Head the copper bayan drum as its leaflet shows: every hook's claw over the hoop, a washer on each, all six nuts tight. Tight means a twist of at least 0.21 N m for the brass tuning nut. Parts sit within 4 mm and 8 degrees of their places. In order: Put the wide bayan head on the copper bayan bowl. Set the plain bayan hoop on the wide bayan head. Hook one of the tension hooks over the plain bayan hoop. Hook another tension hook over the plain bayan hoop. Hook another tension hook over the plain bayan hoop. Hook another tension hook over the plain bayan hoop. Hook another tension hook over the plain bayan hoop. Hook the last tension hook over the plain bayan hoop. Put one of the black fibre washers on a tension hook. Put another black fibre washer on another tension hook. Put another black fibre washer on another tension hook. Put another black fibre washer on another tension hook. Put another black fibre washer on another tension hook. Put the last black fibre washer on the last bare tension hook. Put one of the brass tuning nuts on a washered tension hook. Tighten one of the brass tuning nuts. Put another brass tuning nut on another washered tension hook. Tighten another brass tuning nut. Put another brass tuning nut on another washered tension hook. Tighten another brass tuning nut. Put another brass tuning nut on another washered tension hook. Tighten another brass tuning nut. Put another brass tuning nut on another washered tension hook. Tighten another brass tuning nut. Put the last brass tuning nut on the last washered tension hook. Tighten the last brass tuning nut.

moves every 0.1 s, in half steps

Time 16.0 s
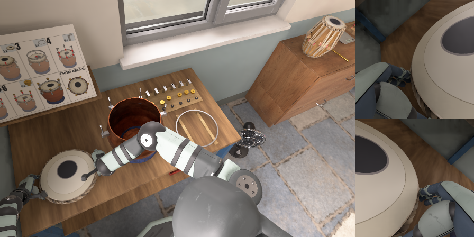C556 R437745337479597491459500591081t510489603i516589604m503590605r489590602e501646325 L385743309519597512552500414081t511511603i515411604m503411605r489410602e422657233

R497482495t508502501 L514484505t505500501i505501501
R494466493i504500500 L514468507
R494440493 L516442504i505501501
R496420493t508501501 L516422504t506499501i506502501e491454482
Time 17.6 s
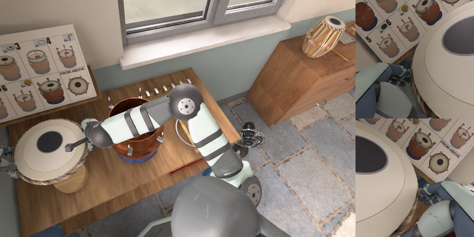C556 R442680340480598492459499591081t514487602i518586605m503590605r489590602e522601328 L391678313519597512552500414081t512512603i518411604m503411605r489410602e425617224

R566454541i503490503 L584454555
R572474545t506506502i503489502 L589472557t507496501i503503501
R574486547 L592486559e517492543
R576492546t506507503 L594492558t508495502e518498547
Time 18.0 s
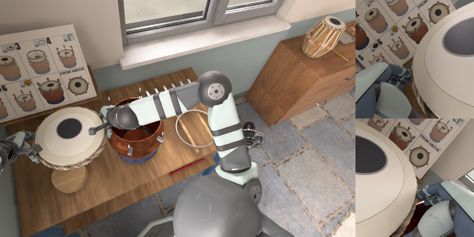C556 R458674351479597491460500592081t514486602i517583606m503590605r489590602e539596335 L407672324519598511551500414081t511512602i518411604m503411605r489410602e429612230

R576494546t506508503 L594496558
R576496546t505509503 L594496558t508495502
R576496546 L594496558i503505501
R576496546t505509503 L594496558t509495502i502506502
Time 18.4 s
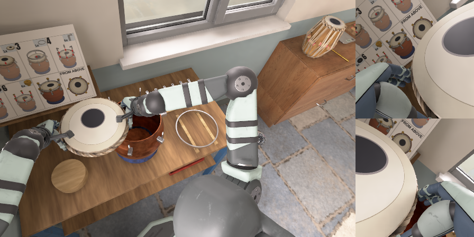C556 R476674363479597491460500592081t513488603i517584605m503590605r489590602e557598342 L424672336519598511551500414081t511511603i518411604m503411605r489410602e434611240

R576494546t505509503 L593496556t509494502i502507502
R576494546e584532520 L593496556i502509503
R574494545 L593496556i502509502
R572498545t505509503 L591498555i502510502
